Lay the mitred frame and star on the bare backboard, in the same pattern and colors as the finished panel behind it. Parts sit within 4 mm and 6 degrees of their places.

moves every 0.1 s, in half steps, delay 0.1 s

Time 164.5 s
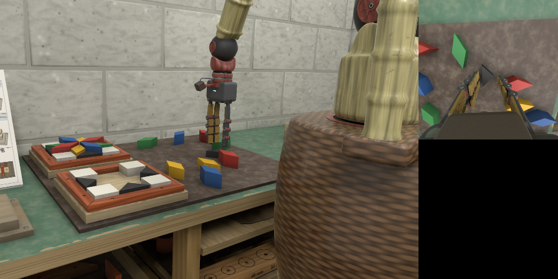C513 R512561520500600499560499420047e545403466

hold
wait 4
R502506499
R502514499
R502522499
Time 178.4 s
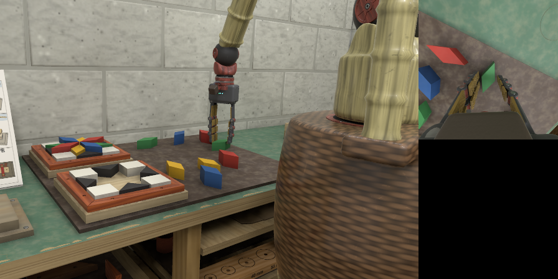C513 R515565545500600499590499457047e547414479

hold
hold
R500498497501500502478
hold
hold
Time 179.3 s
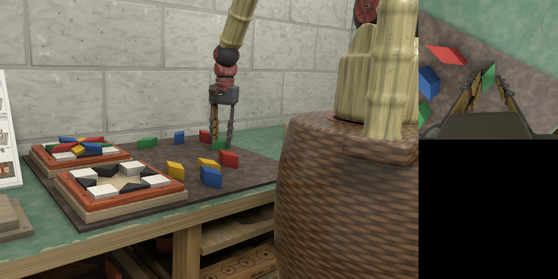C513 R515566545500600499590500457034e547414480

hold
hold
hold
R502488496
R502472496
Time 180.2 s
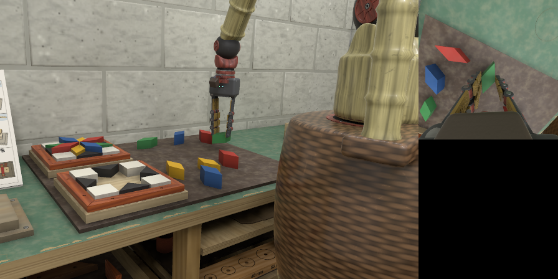C513 R515557545499600500590500457034e549408476

R472474439499508498500
R460490418500510500500
R453500401500512500500
R449498396498514501500
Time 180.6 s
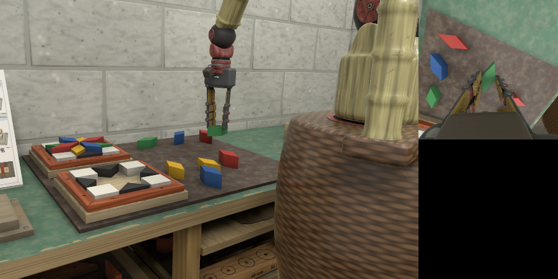C513 R510551534500600500588500452034e547402468

R450498394498514501500
R449498396498514501500
R449500396498514501500
R449502396498514501500
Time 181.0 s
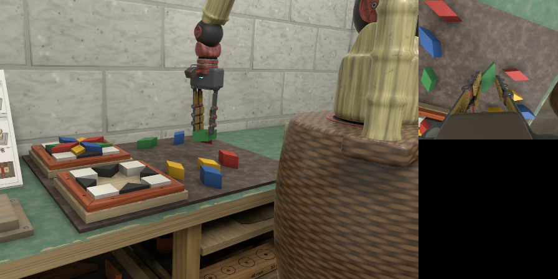C513 R499551513500600500583500444034e542397457

R451500395498514501500
R451498395498514501500
R451500395498514501500
R451500395498514501500
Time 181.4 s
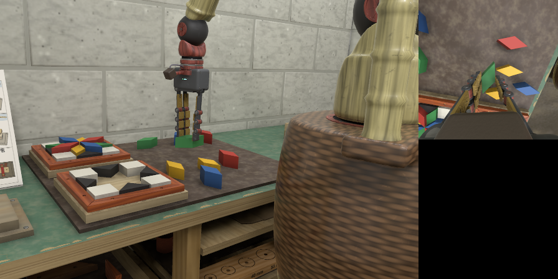C513 R488551492500600500576500436034e536394446

R449500396498514501500
R449500396498514501500
R449500396498514501500
R450500398498514501500
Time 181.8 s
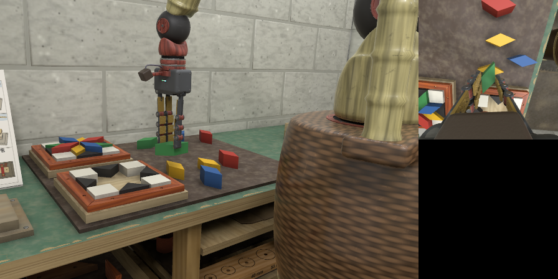C513 R478551471501600500570500428034e531393435

R453500398498514501500
R454500403498512501500
R463500419497510502500
R472502439497508502500
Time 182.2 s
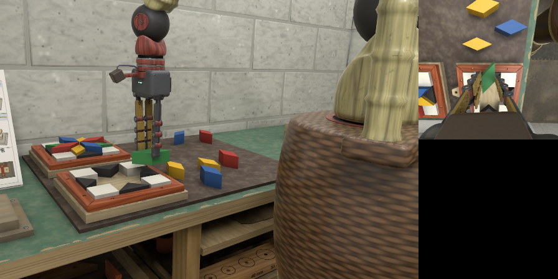C513 R467551450501600501563500422034e525393424

R486506466
R495508486
R500508497
R502506499500502500500
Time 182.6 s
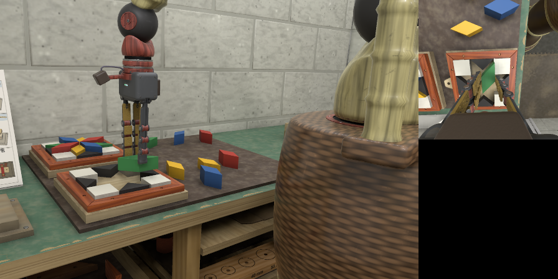C513 R463552442500600500560500420034e523393421

hold
hold
hold
hold
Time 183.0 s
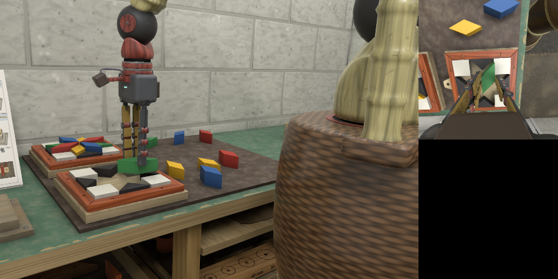C513 R463553442500600500559500419034e522394421

R503500500
hold
R504500502
hold
R506500501
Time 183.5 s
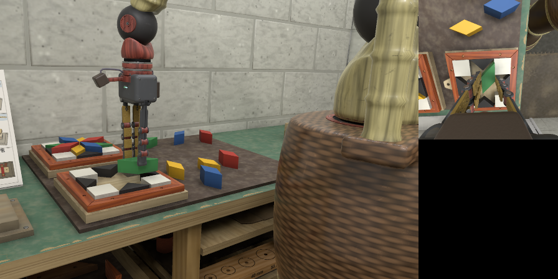C513 R463553442500600499559500419034e522394421

hold
hold
hold
hold
hold
hold
hold
R503498498
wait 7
R502502499500498500500
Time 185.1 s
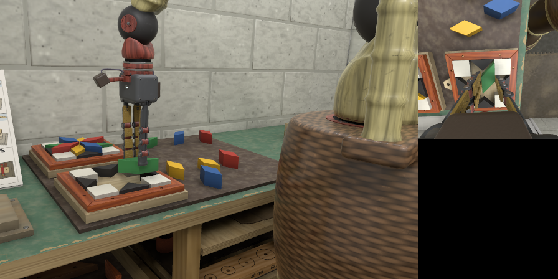C513 R463553442500600500559500419034e522394421

R502506499
R503510500
R504510499
R504510499
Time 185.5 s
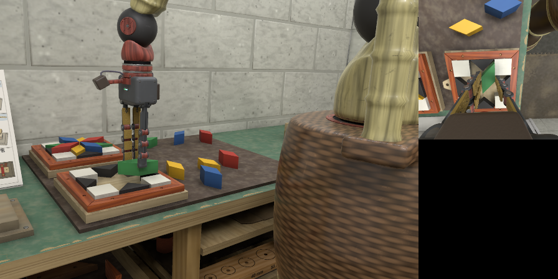C513 R463555442500600499560499420034e521395421

R503510498
R503510498
R504510499
R504510499
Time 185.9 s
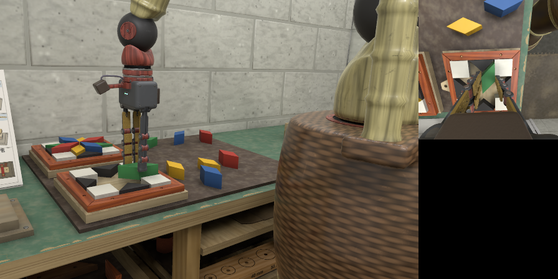C513 R463557442500600499560499420034e520396422

R506510501
R506510501
R507510500
R507510500
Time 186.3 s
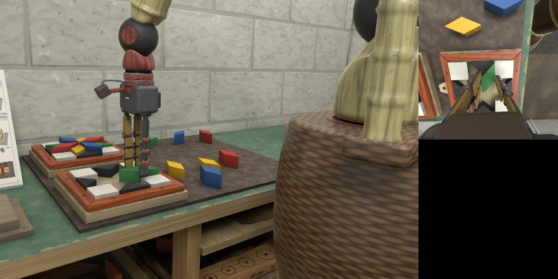C513 R464559442500600499560499420034e519398422

R507508500
hold
R504500499
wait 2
R504500499500500500510
R504500499500500500508
hold
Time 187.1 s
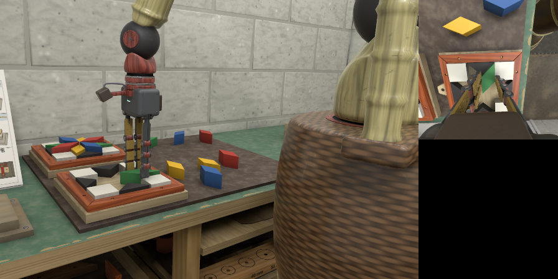C513 R464560442500600499560500420034e518398423

hold
hold
hold
hold
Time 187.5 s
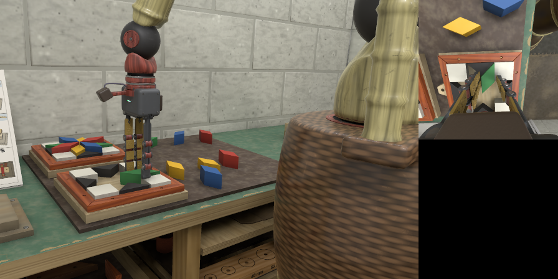C513 R464560442500600499560499420042e518398423

hold
R502490499
R504478499500500500505
R507466503500496500500
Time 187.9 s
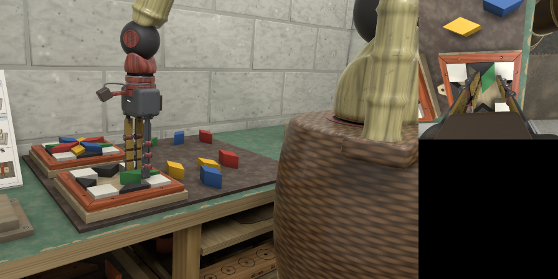C513 R464560442500600499560499420042e519398423

R515464511500490500500
R531472530500474500500
R550486550500456500500
R568496569500440500500
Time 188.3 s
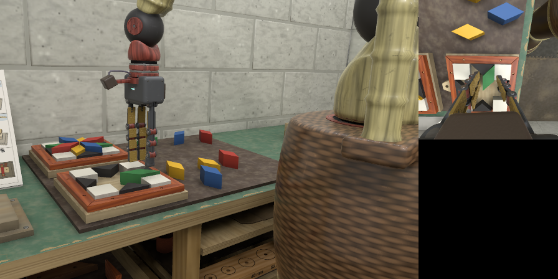C513 R467553445500600499567499425046e524394423

R580500583500428500500
R588500590502422499500
R588500590502420499500
R588500590502418499500
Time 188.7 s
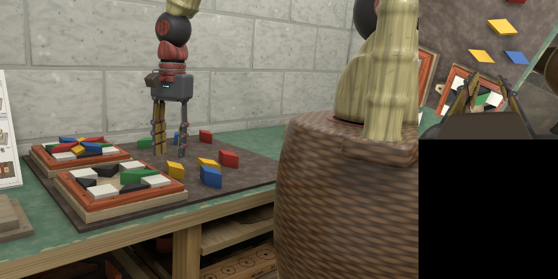C513 R482553461500600499594499465047e532392431

R585502587502420499500
R578504577502430499500
R564510563502444499500
R540518540502464499500
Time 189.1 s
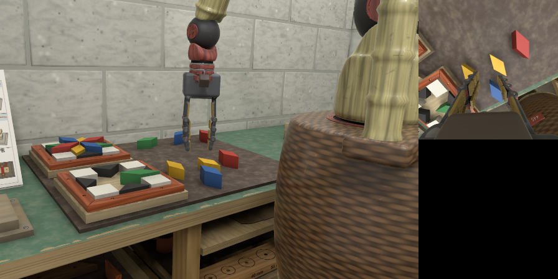C513 R498553479500600498598500518047e540391441

R521524519502480499500
R509522506
R503516500
R502508499
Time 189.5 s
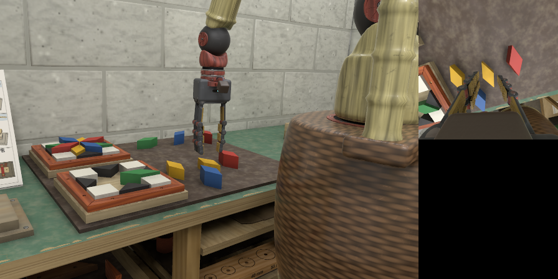C513 R504557484501600499593500536047e541394446

R503504498
hold
hold
hold
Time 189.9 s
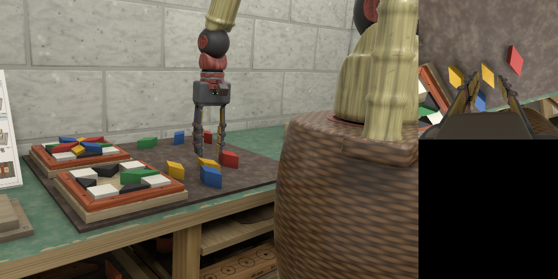C513 R504558484501600499593500536047e541394446

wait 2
R503506500
R503514500
R502522499
R502524499
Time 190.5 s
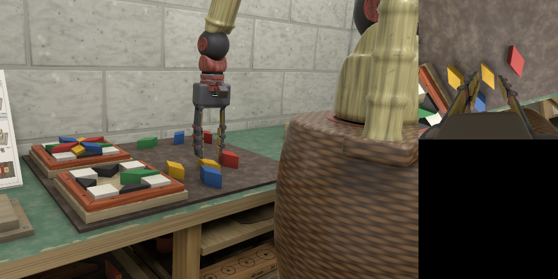C513 R504560484501600499593500536047e540395447

R503522498
R504518499
R503512500
R503508500
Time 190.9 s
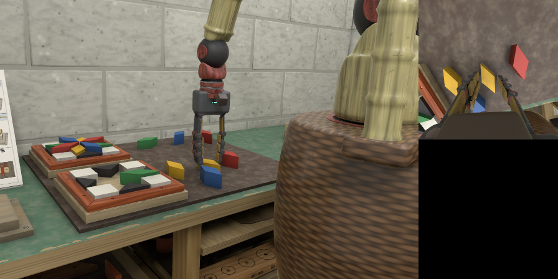C513 R504565484501600499593499536047e538398449

hold
hold
R502500499500500500478
Re470520531
hold
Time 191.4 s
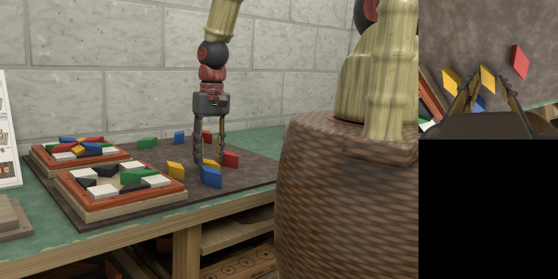C513 R504566484501600499593500535047e537399450

hold
hold
hold
hold
